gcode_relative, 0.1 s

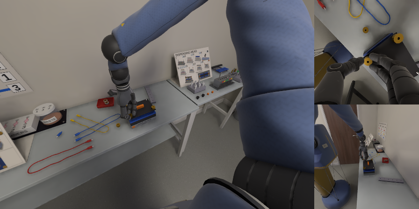R 604 -70 121, 0 -1 -100, 80 -60 0, 12, tips 0 -18 177, 15 16 177, -15 18 178. Base. Camera 133 -37 593, 69 -29 -66, -39 -92 0

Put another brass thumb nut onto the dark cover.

G91 G1 X0.5 Y0.5 Z0.3 A0.2 B-0.1 C-10.1 S0.6
